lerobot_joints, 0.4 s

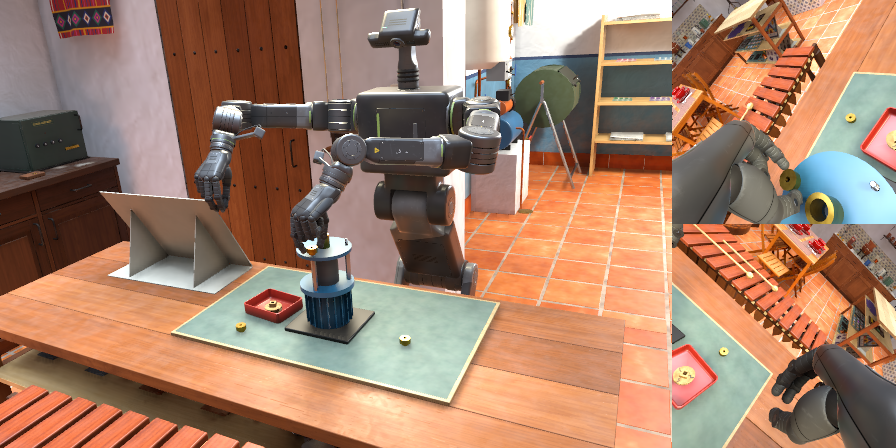R joints 101 62 -94 100 76 -62 33, 533 -308 1115, 0 0 -100, 99 15 0, 11, tips 15 34 124, 24 60 125, 6 60 125, -10 40 66, -21 39 60. L joints 86 16 -80 69 68 -63 25, 614 2 1074, -1 0 -100, -87 50 1, 15, tips 16 -26 124, 15 -68 125, 7 -44 65, -9 -40 57, -22 -40 52. Torso joints 375. Base. Camera 1573 612 1519, -82 -47 -33, -47 88 -7
{"right_j1.pos": 100.7, "right_j2.pos": 62.3, "right_j3.pos": -94.0, "right_j4.pos": 99.6, "right_j5.pos": 76.4, "right_j6.pos": -62.3, "right_j7.pos": 32.9, "right_grip.pos": 11, "right_thumb_x.pos": 14.9, "right_thumb_y.pos": 33.9, "right_thumb_z.pos": 124.4, "right_index_x.pos": 23.8, "right_index_y.pos": 60.0, "right_index_z.pos": 125.3, "right_middle_x.pos": 6.3, "right_middle_y.pos": 59.6, "right_middle_z.pos": 125.2, "right_ring_x.pos": -9.9, "right_ring_y.pos": 40.2, "right_ring_z.pos": 65.9, "right_little_x.pos": -21.3, "right_little_y.pos": 39.1, "right_little_z.pos": 59.6, "left_j1.pos": 85.8, "left_j2.pos": 15.7, "left_j3.pos": -79.6, "left_j4.pos": 68.9, "left_j5.pos": 67.9, "left_j6.pos": -63.4, "left_j7.pos": 25.2, "left_grip.pos": 15, "left_thumb_x.pos": 16.1, "left_thumb_y.pos": -26.0, "left_thumb_z.pos": 123.7, "left_index_x.pos": 15.4, "left_index_y.pos": -68.0, "left_index_z.pos": 125.3, "left_middle_x.pos": 6.6, "left_middle_y.pos": -43.7, "left_middle_z.pos": 65.0, "left_ring_x.pos": -9.2, "left_ring_y.pos": -40.5, "left_ring_z.pos": 57.3, "left_little_x.pos": -21.9, "left_little_y.pos": -39.9, "left_little_z.pos": 52.5, "t1.pos": 374.7, "forward.pos": 0.0, "left.pos": 0.0, "turn_left.pos": 0.0}

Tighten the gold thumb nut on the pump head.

{"right_j1.pos": 100.8, "right_j2.pos": 62.2, "right_j3.pos": -93.9, "right_j4.pos": 99.5, "right_j5.pos": 76.5, "right_j6.pos": -62.4, "right_j7.pos": 32.8, "right_grip.pos": 12, "right_thumb_x.pos": 15.0, "right_thumb_y.pos": 34.1, "right_thumb_z.pos": 124.6, "right_index_x.pos": 23.8, "right_index_y.pos": 60.2, "right_index_z.pos": 125.3, "right_middle_x.pos": 6.2, "right_middle_y.pos": 59.5, "right_middle_z.pos": 125.7, "right_ring_x.pos": -9.9, "right_ring_y.pos": 40.2, "right_ring_z.pos": 65.9, "right_little_x.pos": -21.4, "right_little_y.pos": 39.4, "right_little_z.pos": 59.3, "left_j1.pos": 87.8, "left_j2.pos": 4.8, "left_j3.pos": -83.0, "left_j4.pos": 64.4, "left_j5.pos": 48.9, "left_j6.pos": -87.4, "left_j7.pos": 77.9, "left_grip.pos": 14, "left_thumb_x.pos": 14.9, "left_thumb_y.pos": -28.2, "left_thumb_z.pos": 124.1, "left_index_x.pos": 15.4, "left_index_y.pos": -64.7, "left_index_z.pos": 125.3, "left_middle_x.pos": 6.6, "left_middle_y.pos": -43.9, "left_middle_z.pos": 73.9, "left_ring_x.pos": -10.4, "left_ring_y.pos": -40.1, "left_ring_z.pos": 66.0, "left_little_x.pos": -21.0, "left_little_y.pos": -38.8, "left_little_z.pos": 59.7, "t1.pos": 374.0, "forward.pos": 0.0, "left.pos": 0.0, "turn_left.pos": 0.0}
